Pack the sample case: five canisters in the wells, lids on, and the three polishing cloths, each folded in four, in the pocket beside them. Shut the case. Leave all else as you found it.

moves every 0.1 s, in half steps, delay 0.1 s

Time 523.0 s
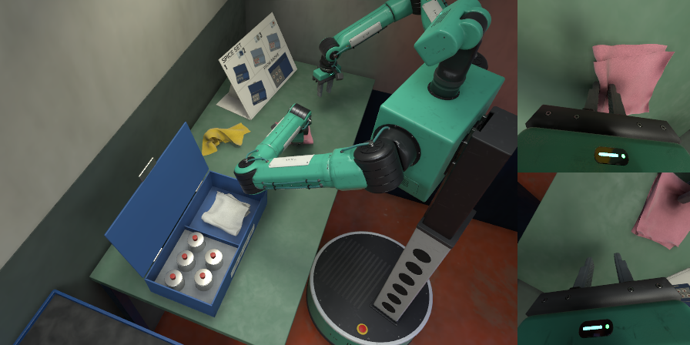C551 R567786588500600500417500444038e649690608 L536814544499596528499472596017e496747447

L500494497529502499500
L502494499523502501500
L502496496510500500500
hold
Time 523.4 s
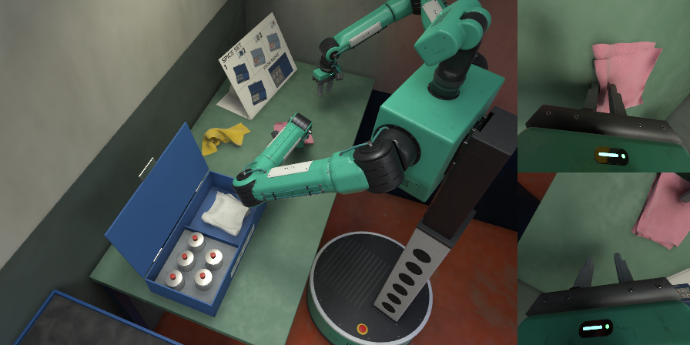C551 R567786588500600500417500444038e649690608 L536813544499589546500454589019e495751437

hold
hold
hold
L500498497500500500481
hold
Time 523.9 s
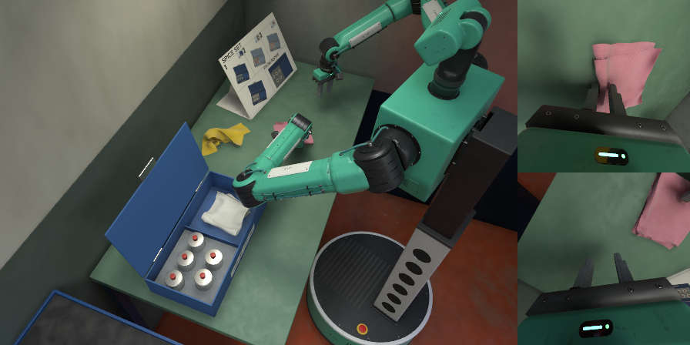C551 R567786588500600500417500444038e649690608 L536812544499589546499454589019e495751437

hold
hold
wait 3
L500500500
L500502500
